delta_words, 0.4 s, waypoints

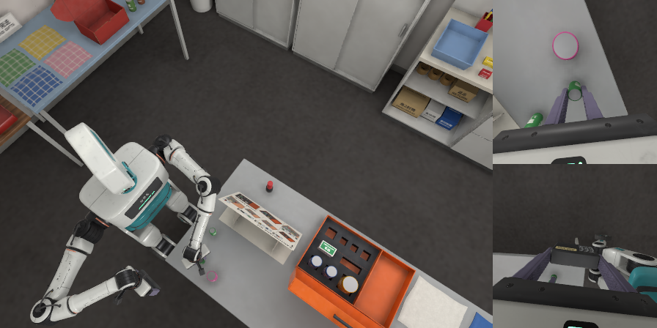R -465 1457 67, 0 100 0, -76 0 64, 104. L -261 1624 183, 0 100 0, -80 0 -60, 32. Base. Camera 1675, -2 92 40, 100 2 0

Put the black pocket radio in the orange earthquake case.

R up 1 close 10 L up 48 away 7 close 32 B500500500
